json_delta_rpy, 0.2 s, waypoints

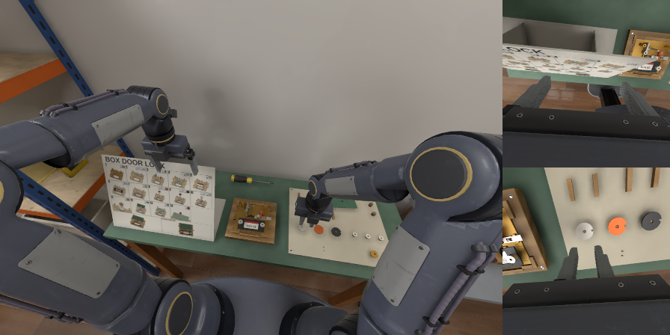R 384 -143 951, -1 1 -100, -7 -100 0, 26. L 404 299 1152, 0 0 -100, 0 -100 0, 110. Base. Camera 51 12 1590, 66 10 -74, 14 -99 0

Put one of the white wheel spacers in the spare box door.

{"right": {"position": {"x": 4.1, "y": -55.8, "z": -0.5}, "rotation": {"roll": 0.0, "pitch": 0.1, "yaw": 9.5}}, "left": {"rotation": {"roll": 0.1, "pitch": -0.1, "yaw": 0.0}}}
